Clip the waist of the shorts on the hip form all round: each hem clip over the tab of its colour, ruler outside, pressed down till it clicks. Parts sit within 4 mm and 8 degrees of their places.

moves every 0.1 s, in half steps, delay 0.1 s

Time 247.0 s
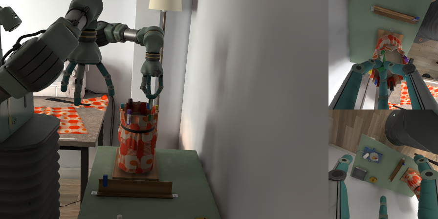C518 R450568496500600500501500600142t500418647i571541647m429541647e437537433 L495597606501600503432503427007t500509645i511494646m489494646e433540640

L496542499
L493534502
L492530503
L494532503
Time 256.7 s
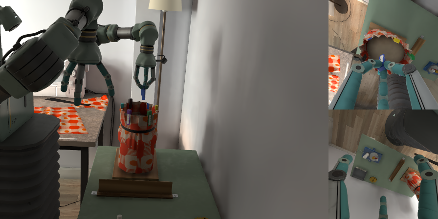C518 R450568496500600500501500600142t500418647i571541647m429541647e437537433 L489594640500600499582500443006t500510645i511494645m489495646e421546655

L525502574504514498500
L512500538
hold
Li472513479m528513479
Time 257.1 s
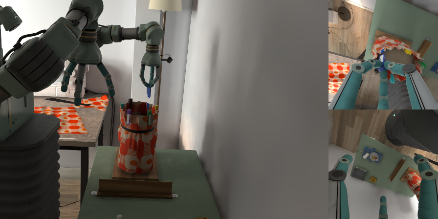C518 R450569496499600500501500600142t500418647i571541647m429541647e437537433 L493594649500600500578500438006t500510645i511494645m489495646e423546654

hold
hold
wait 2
L497496494
L497496492i471512478m529513478
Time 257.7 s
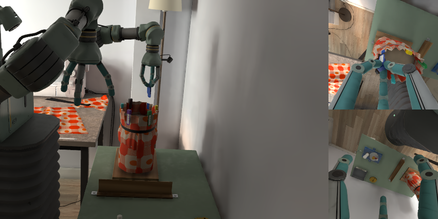C518 R450568496499600500501500600142t500418647i571541647m429541647e437537433 L493594650500600500578500438006t500509645i511494645m489494646e423546654

hold
hold
hold
hold
L500512500500502503500
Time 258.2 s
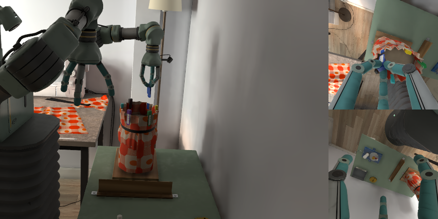C518 R450568496500600500501500600142t500418647i571541647m429541647e437537433 L493594649500600500578500438006t500509645i511494645m489494646e423546654

L503528500502504504500
L503542500
L501544499
L496540496
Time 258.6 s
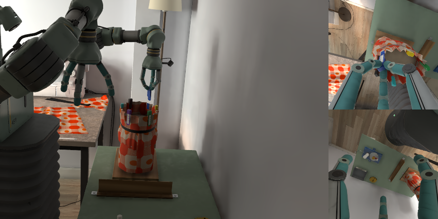C518 R450568496500600500501500600142t500418647i571541647m429541647e437537433 L494599649498600501577502436006t500509645i511494645m489494646e424548654

L493532493
L493530493
L494532495
L497538497
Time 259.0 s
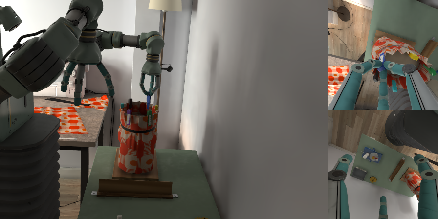C518 R450568496500600500501500600142t500418647i571541647m429541647e437537433 L493605649498600501577502436006t500509645i511494645m489494646e424551655

L499542499
L499540499
L499532499i470513477m530513477
L497524497
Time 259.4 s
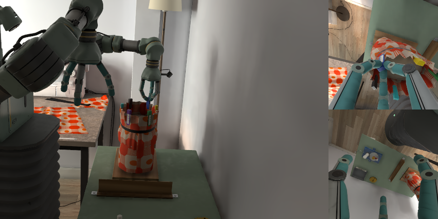C518 R450569496499600500501500600142t500418647i571541647m429541647e437537433 L493612649498600501577502436006t500509645i511494645m489494646e424555657

L497516497
L497514497
L497518497499500501500
hold
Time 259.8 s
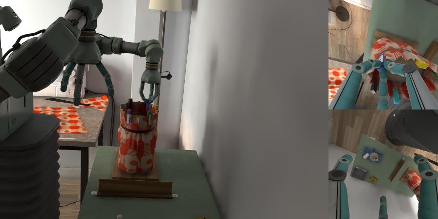C518 R450568496500600500501500600142t500418647i571541647m429541647e437537433 L493614649499600501577502436006t500509644i511494645m490494645e424556657

Lm530513476
L496508499
L496500499t500481488i468514475m531514475
L496494499i467514474m532514474
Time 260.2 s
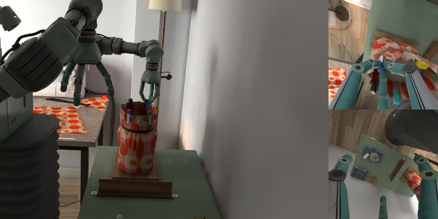C518 R450569496500600500501500600142t500418647i571541647m429541647e437537433 L493614649498600501577502436006t500509644i511494645m490494645e424556657

L496492499t500480487m532515474
L496492499
hold
hold
Lt500485491i474512482m526512482
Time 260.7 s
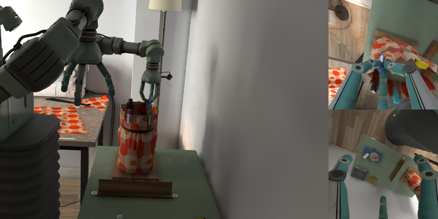C518 R450569496499600500501500600142t500418647i571541647m429541647e437537433 L493614649498600500577502436006t500509644i511494645m489494645e424556657

Lt500495497i490504495m510504495
Lt500501500i501500500m499500500
L497488497t500502500i501499500m499499500
L497454497500500497500t500502500i502498500m498498500
L494412495500500494500t500503499i502498499m497498499
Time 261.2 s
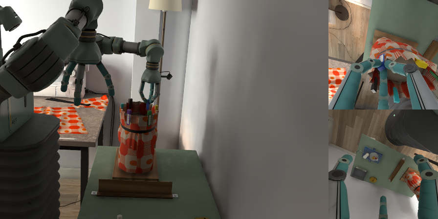C518 R450568496500600500501500600142t500418647i571541647m429541647e437537433 L493613649498600500577502436012t500512645i513493646m487494646e424556657

L481368483t500514501i511493500m489493500
L463346469t500517501i512492500m487492500
L448360456i510494501m490493501
L441392449t500507501
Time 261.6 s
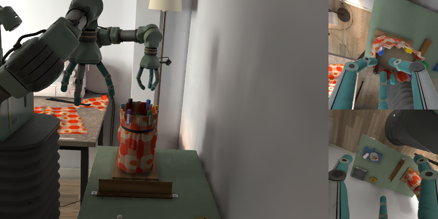C518 R450568496499600500501500600142t500418647i571541647m429541647e437537433 L491594646500600500577500436036t500526646i522487646m477487646e421548656

L453436460i503499501m498499501
L470468476
Lm499500500
hold
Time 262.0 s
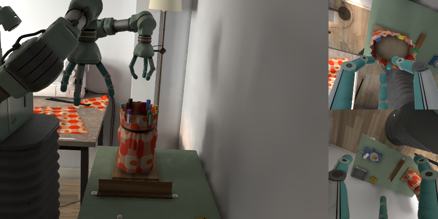C518 R450568496500600500501500600142t500418647i571541647m429541647e437537433 L484583640500600500577500436044t500530647i526485647m474485647e416541655

hold
hold
hold
hold
hold
